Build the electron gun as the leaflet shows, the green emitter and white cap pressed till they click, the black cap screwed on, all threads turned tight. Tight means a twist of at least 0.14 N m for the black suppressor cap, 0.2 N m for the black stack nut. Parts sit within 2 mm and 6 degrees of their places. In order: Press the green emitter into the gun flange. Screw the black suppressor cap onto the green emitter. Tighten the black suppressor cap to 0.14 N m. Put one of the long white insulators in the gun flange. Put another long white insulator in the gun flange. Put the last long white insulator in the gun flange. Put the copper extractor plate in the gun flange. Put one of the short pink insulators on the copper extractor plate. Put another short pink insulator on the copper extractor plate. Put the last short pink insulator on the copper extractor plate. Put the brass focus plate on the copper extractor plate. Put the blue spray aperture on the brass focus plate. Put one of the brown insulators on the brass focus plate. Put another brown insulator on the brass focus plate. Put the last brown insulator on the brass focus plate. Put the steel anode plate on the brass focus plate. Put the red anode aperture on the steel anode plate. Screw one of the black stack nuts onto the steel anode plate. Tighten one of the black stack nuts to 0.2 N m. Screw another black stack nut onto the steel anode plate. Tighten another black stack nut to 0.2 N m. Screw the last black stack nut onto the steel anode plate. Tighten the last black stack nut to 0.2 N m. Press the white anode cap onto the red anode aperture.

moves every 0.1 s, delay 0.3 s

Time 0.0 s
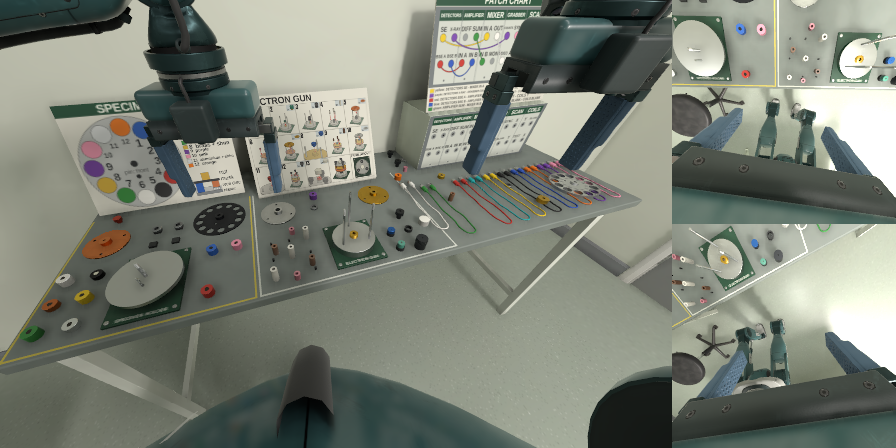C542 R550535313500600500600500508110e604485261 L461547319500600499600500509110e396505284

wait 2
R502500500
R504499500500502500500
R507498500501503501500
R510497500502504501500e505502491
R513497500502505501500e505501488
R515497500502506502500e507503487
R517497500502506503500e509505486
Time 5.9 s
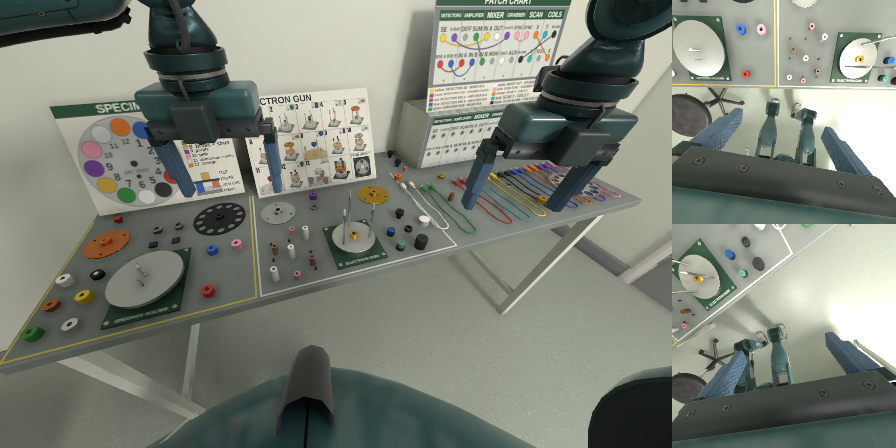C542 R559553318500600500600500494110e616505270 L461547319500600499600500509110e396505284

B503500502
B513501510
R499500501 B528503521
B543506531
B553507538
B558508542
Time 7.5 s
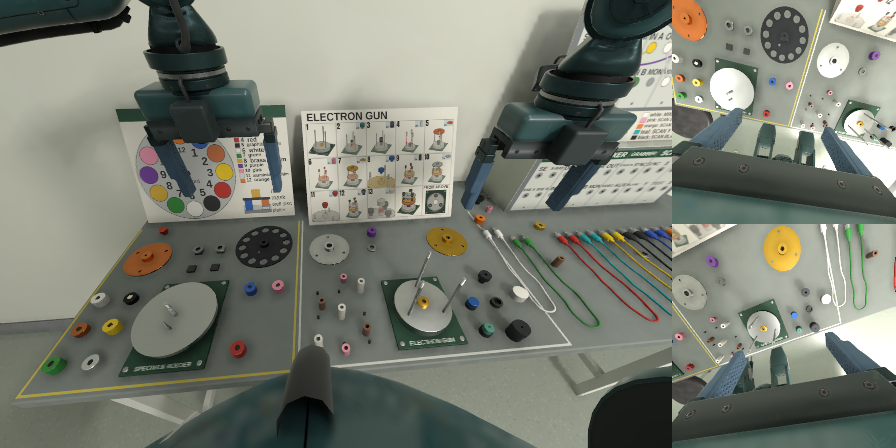C542 R559553318500600500600500494110e616505270 L461547319501600499600500509110e396505284

R508521487491513502479e509517500 L482507486500497500474
R510533482487519503500e512525499 L477514481500496500500
R510542481484523504479e515534497 L475519481500496500477
R510546482483526506500e517540493 L475523482500496500500
R509545483484526508480e517541487 L477525483500496500479
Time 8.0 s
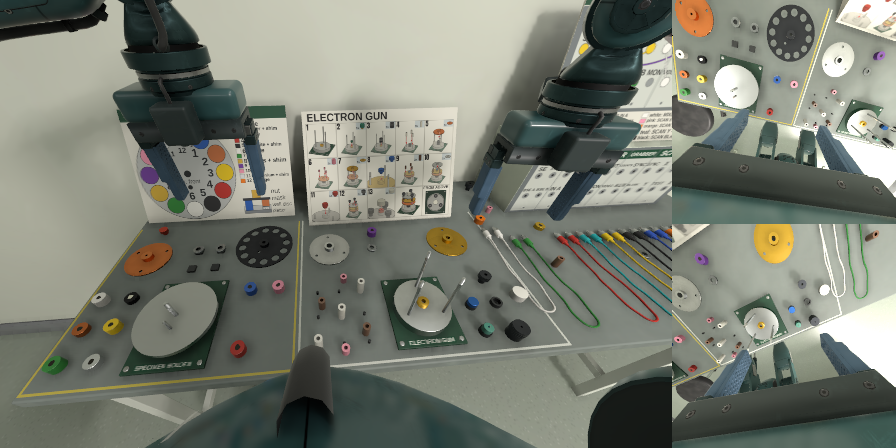C542 R561557316498600493599500484092e618509271 L456548316500600500599500512090e391506281

R507546484485526510500e515541482 L479528484499496500500
R505547486486526511481 L481529486499496500485
R504545489488525512500 L486526490500496500500
R502543491489524512486 L491522493500497500496
R501538494491521511500 L496516496500498500500
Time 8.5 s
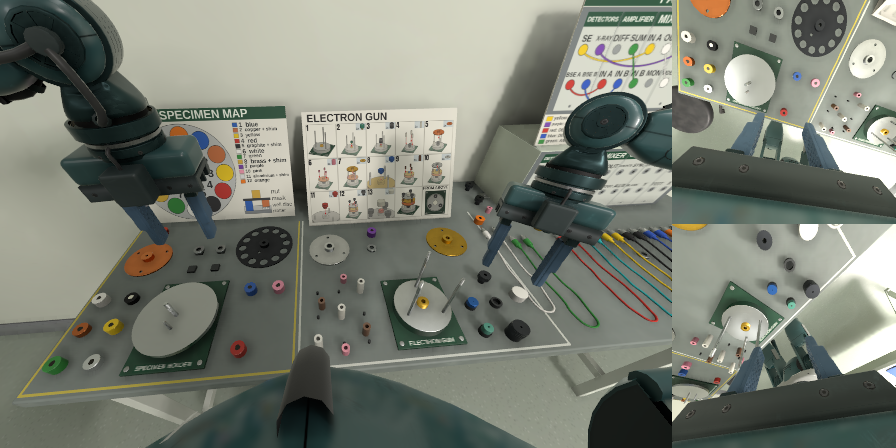C542 R566580306477592469581500442057e626529266 L444560307501600500598499519052e378514270

R500531497493517510497 L498511498
R499521499496511507500 L499506500
R499513500498507504500
hold
hold
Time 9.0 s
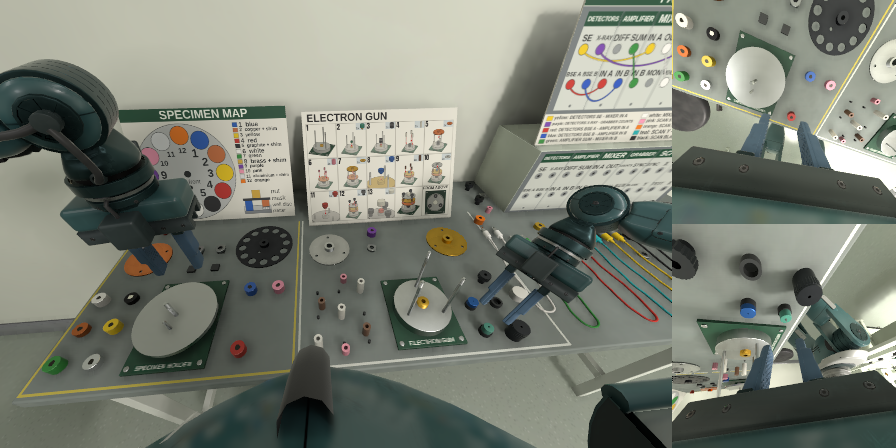C542 R567602302446578468551500414032e629539255 L439570304501600500597499524040e374519266

R500500501
hold
R500500500
hold
hold
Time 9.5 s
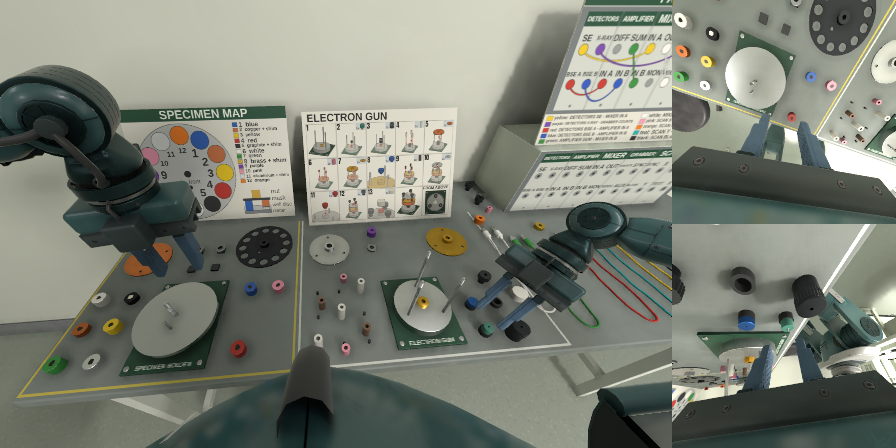C542 R567605302442575470546500411032e630540254 L439571304501600500597499524040e374520266

hold
R501504498
R502508495500501500500
R502512493
R502514493500501500500
R502512496
R501508499
hold
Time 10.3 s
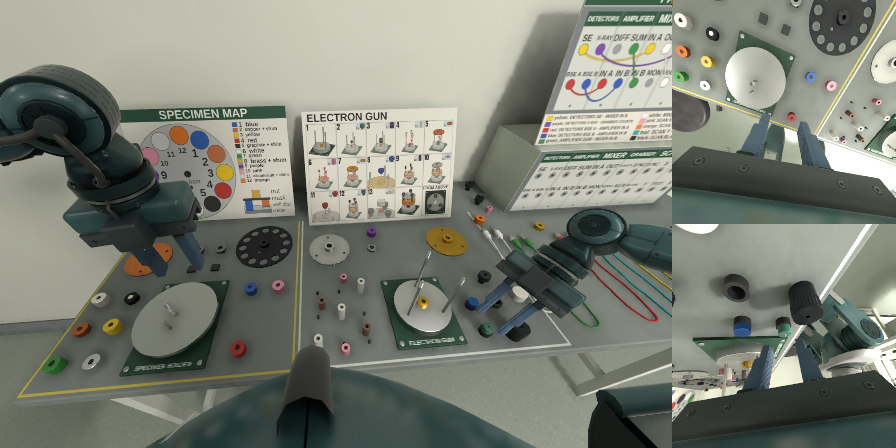C542 R567608300441575470545500411032e630541253 L439571304501600500597499524040e374520267

R500501500
hold
R500500500500500500468
hold
hold
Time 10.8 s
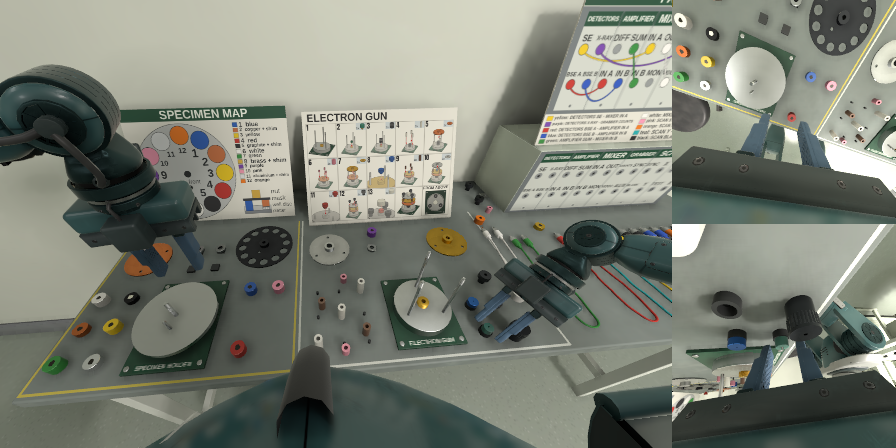C542 R568612299441576471545500410032e630541253 L439571304501600500597499524040e374520266

hold
hold
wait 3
R500493499
R500485498
R500477493500499500500
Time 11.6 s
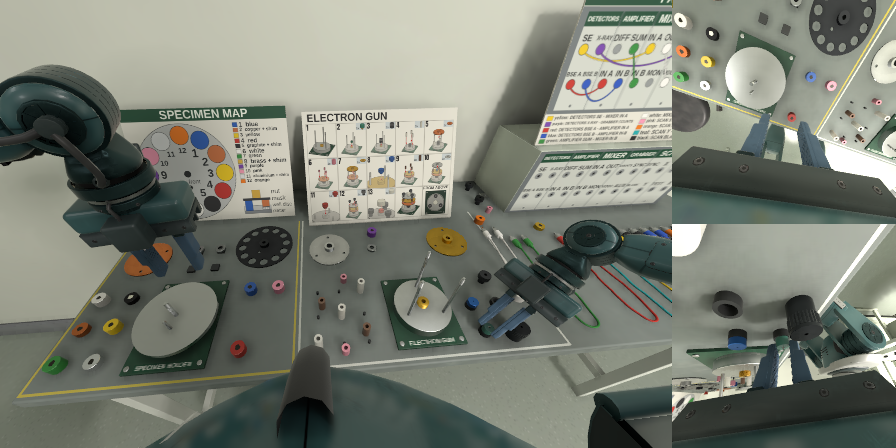C542 R568612299441575471545500410016e630541253 L439571304501600500597499524040e374520266

R498471487500498500500
R491464484500497500500
R483459485500497500500
R473460492499496500500
R465465501499496500500
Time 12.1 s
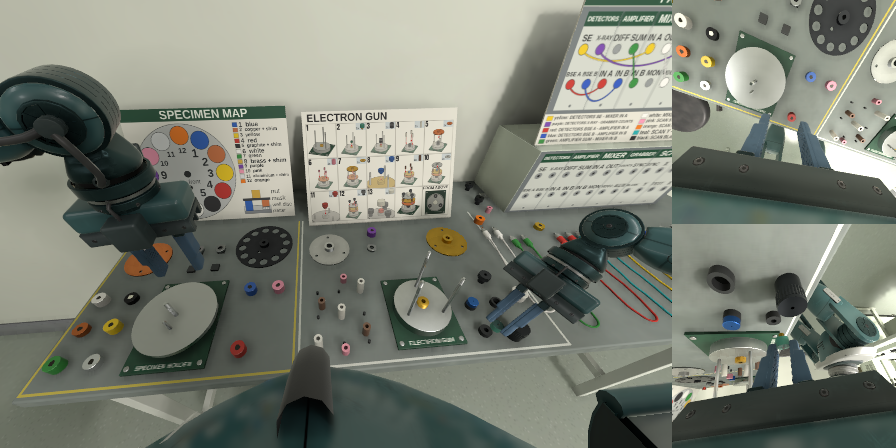C542 R567603296442576470546500411016e630543247 L439571304501600500597499524040e374520267

R461472513499496500500
R460479521500497501500 L500500500
R464488529500497501500
R470498532500497501500
R480505530500498501500
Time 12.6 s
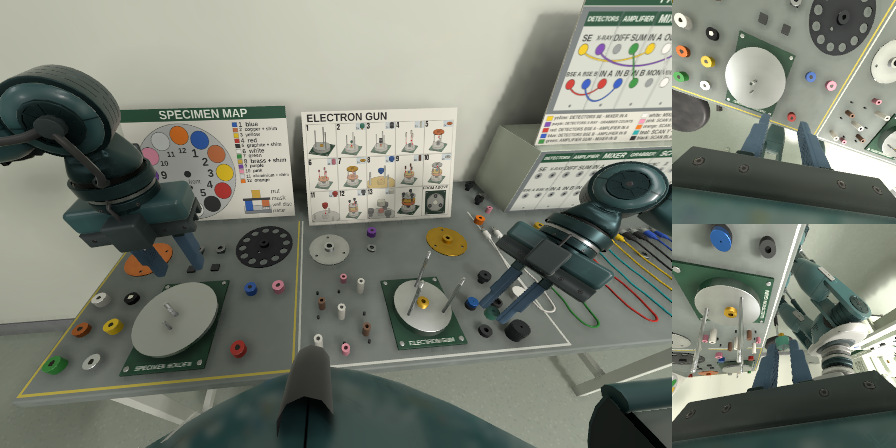C542 R553584295444576466552499414016e629538255 L439571304501600500597500524040e374520267

R490511523501499501500
R497522513
R500532505
R500535501500500500500
R500532500e497505506
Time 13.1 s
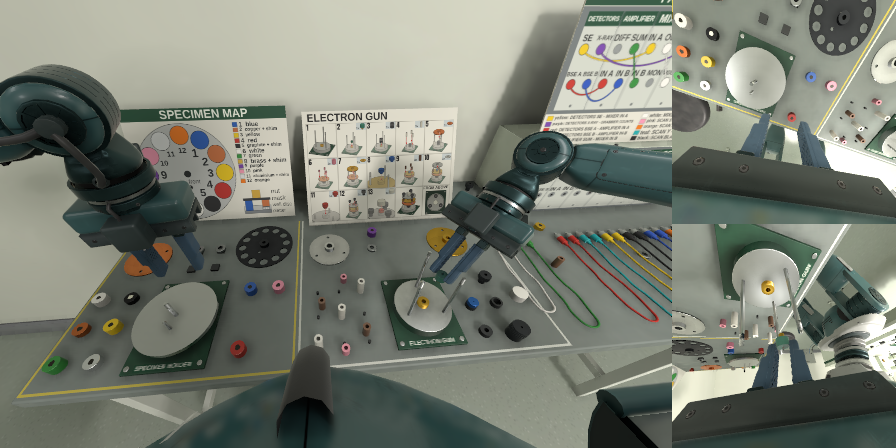C542 R539583309445575463556500417016e621531277 L439571304501600500597500524040e374520266

R500523500
R500514501
hold
R500502500
hold
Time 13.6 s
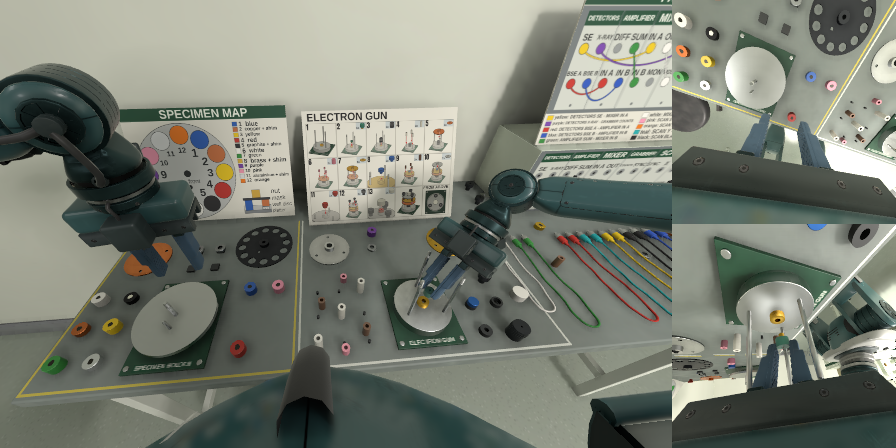C542 R539598311445575463556500417016e619534280 L439571304501600500597499524040e374519266

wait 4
R500501500
R500503500
R500504500
R500503500
R500503500
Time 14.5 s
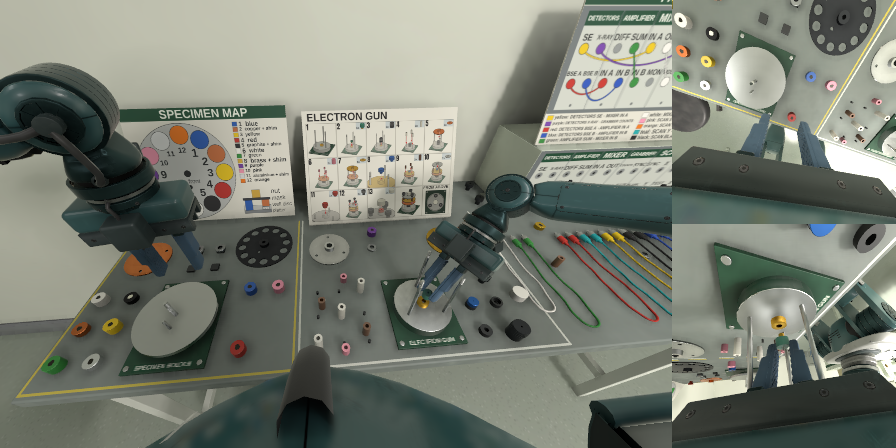C542 R539600311445575463556500417016e619534281 L439571304501600500597499524040e374519266

R500504500
R500505500
R500504500
R500504500
R500504500
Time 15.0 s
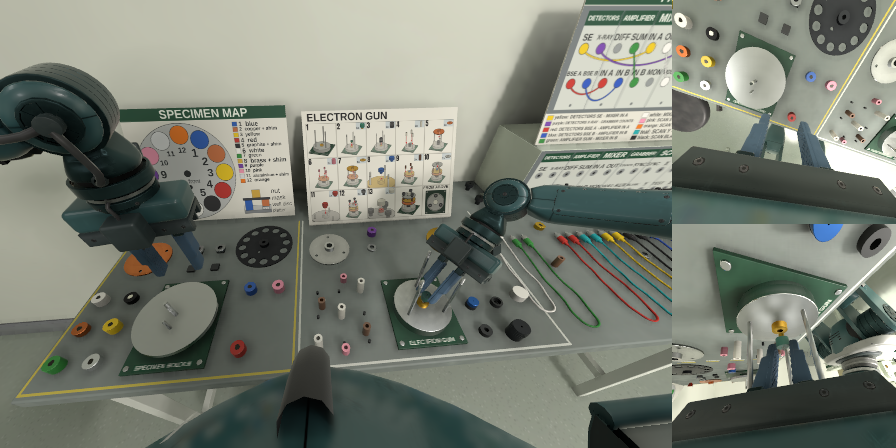C542 R539602311445575463556500417016e619535281 L439571304501600500597499524040e374519266

hold
R500503500
hold
hold
hold
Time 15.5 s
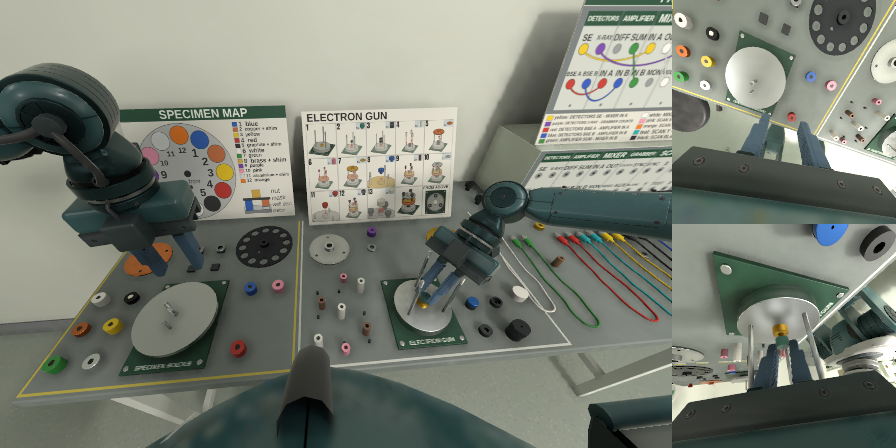C542 R539603311445575463556500417016e619536282 L439571304501600500597499524040e374520267

hold
hold
hold
R500500500
R500501500
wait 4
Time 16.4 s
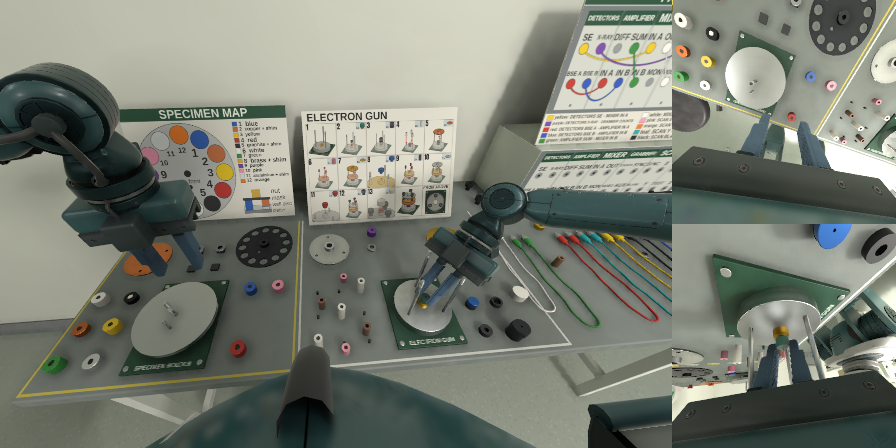C542 R539604311445575463556500417016e619536282 L439571304501600500597499524040e374519266

hold
hold
R501500500
hold
hold
R500500501
R500500500
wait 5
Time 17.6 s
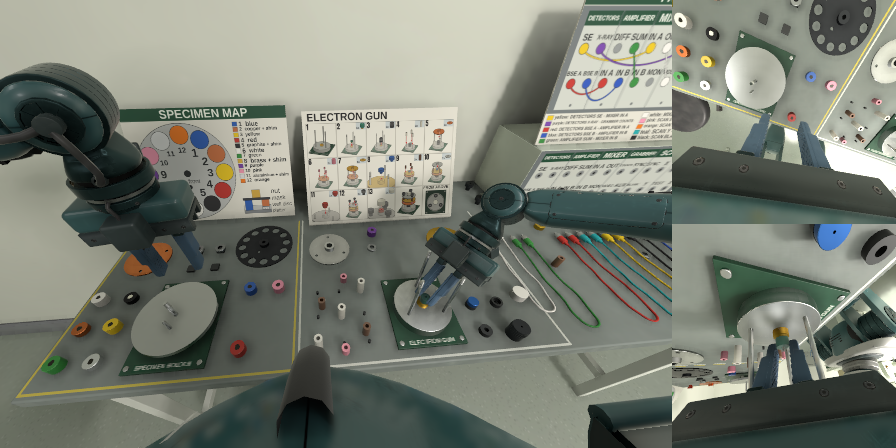C542 R539604311445575463556500417016e619536282 L439571304501600500597499524040e374519266

hold
R500503500
R500505500
R500507500
R500509500
R500510500
R500508499
R500504499
R500501499
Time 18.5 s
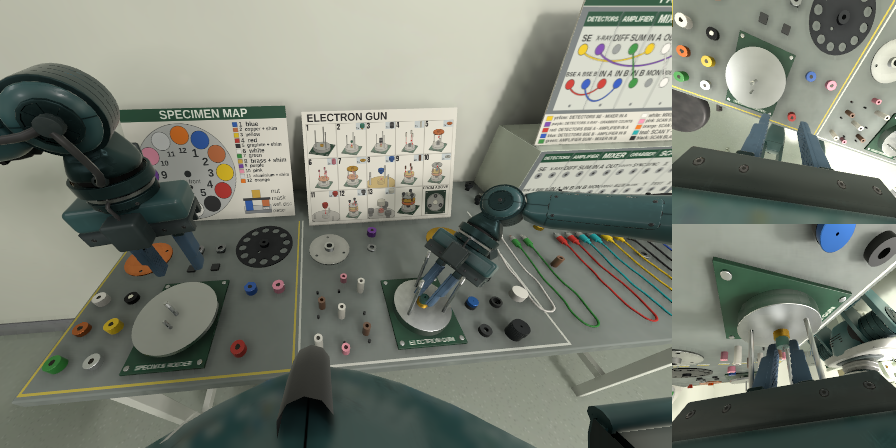C542 R539605311445575463556500417017e619536282 L439571304501600500597499524040e374520267

R500499500
R500497500
hold
hold
hold
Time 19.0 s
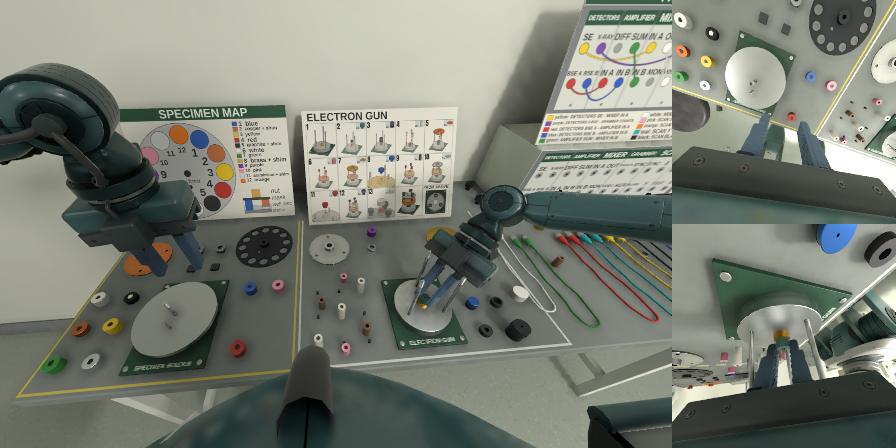C542 R539605311445575463556500417016e619536282 L439571304501600500597499524040e374519266

hold
hold
R500500500500500500500
hold
hold
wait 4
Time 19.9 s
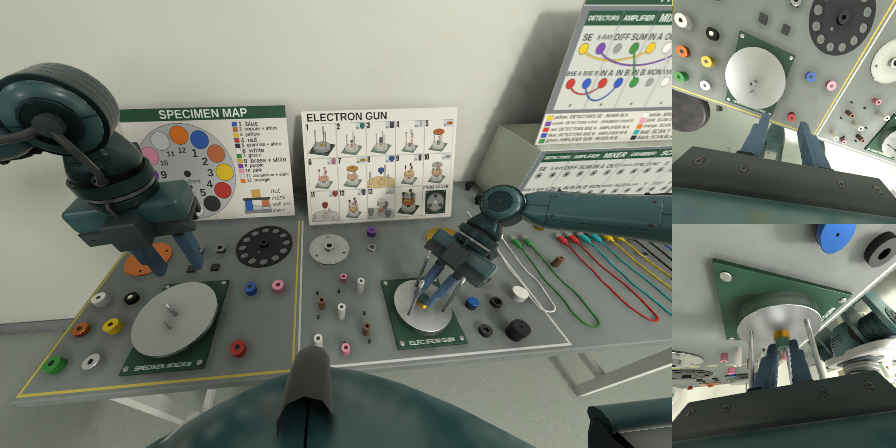C542 R539605311446576463556500417016e618536282 L439571304501600500597499524040e374519266

hold
R500500500500500500510
R500500500500500500505
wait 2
R500498500
R500490500
R501478499
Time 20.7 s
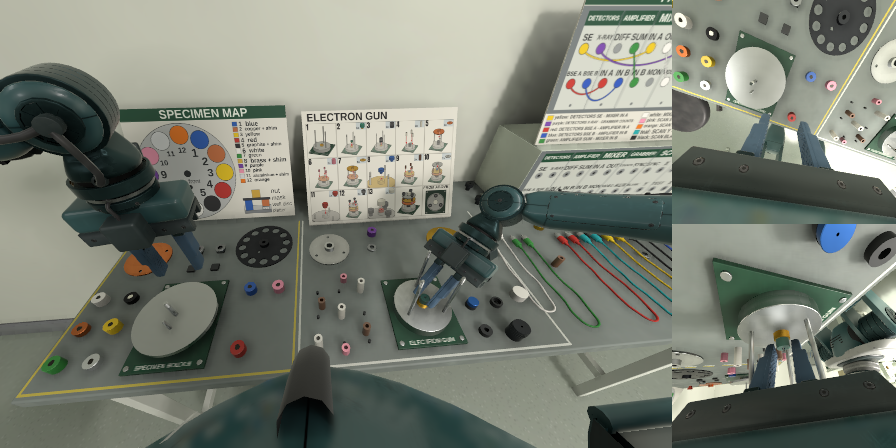C542 R539605311446576464556500417021e619536282 L439571304501600500597499524040e374519266

R501464499
R500455499
R500454500
R502459499500498500503
R507468497501491498500e497488502
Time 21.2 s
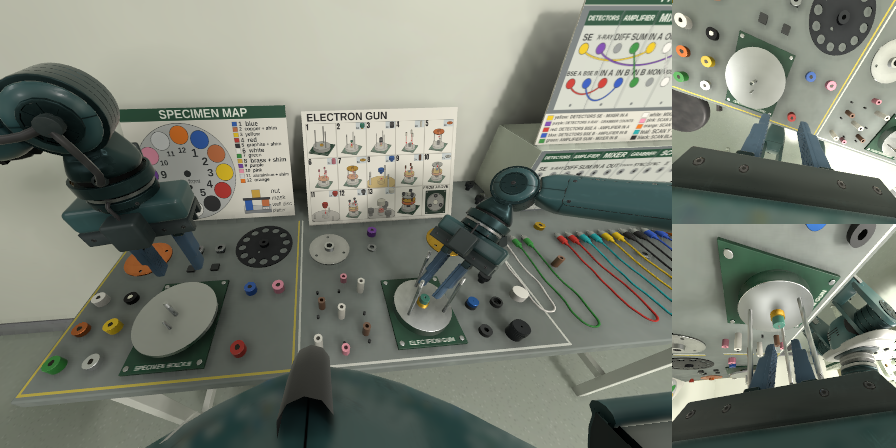C542 R539594311445576464556500417021e620534280 L439571304501600500597499524040e374519266

R514478495504482495505e494487507
R527490491507470492500e495489506
R538500487510462491503e498494502
R544507487513458492500e502497495
R545512487514455494504
